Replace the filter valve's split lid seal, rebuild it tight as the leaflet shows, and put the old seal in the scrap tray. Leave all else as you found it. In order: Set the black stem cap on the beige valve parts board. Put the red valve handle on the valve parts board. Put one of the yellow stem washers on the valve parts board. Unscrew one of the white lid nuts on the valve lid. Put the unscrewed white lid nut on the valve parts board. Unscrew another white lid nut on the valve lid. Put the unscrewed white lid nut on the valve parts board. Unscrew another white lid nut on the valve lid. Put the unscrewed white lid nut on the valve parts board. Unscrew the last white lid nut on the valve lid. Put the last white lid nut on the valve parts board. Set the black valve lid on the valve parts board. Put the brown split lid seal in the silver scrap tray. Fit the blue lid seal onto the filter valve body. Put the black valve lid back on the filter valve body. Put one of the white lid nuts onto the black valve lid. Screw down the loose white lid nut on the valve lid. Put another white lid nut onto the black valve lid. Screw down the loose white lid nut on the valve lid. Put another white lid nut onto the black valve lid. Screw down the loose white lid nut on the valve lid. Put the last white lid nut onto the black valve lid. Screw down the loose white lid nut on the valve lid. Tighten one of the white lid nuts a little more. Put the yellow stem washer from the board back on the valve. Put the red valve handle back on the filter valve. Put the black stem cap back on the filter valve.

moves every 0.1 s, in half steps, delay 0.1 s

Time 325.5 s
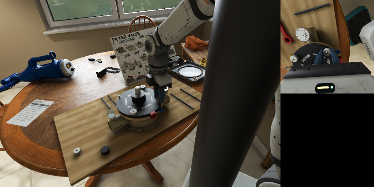C535 R509602380500600500512500401025e552496313

R500500500498612501500
R500500500498610501500
R500500500498602501515
R500500500498564501509
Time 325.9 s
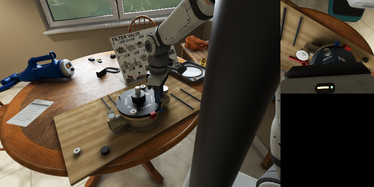C535 R509602380500600501443501418025e552496313

hold
R500500500498504501500
hold
hold
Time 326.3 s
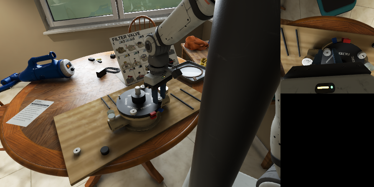C535 R509602380500600500428500430034e552496313

R500500500502452499500
R500500500502406499500
R500500500500390500500
R500500500500390500500
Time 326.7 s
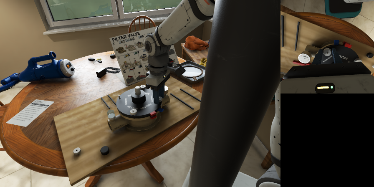C535 R509602380500600500466500406034e552496313

R500500500500390500500
R500498500500390500500
R500498500500390500500
R500500500501390502500
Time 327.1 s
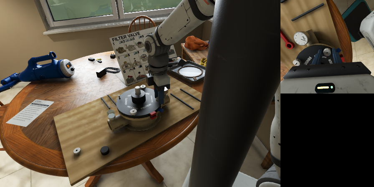C535 R509602380500600500547500412034e552496313

R500500500501390502500
R500500500500390500500
R500500500502390499500
R500500500502390499500
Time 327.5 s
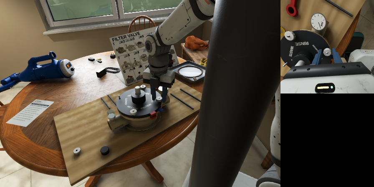C535 R509602380500600500597500475034e552496313

R502498499500390500500
R500500500500390500500
R500500500500390500500
R500500500500388500500
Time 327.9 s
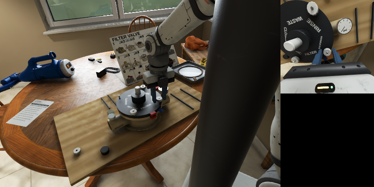C535 R509602380500600500577500563034e552496313

R500500500500388500500
R500500500502390499500
R500500500503390501500
R500498500501390502500
